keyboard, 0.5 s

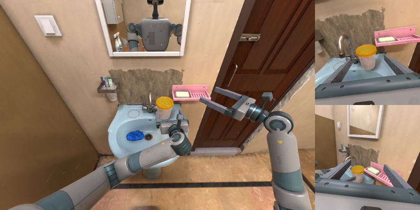R 259 339 472, -65 7 75, 76 4 65, 128. L 64 493 499, -10 29 95, 99 0 10, 128. Camera 1450, 0 65 76, 100 0 0

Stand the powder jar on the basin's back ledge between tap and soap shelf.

esc
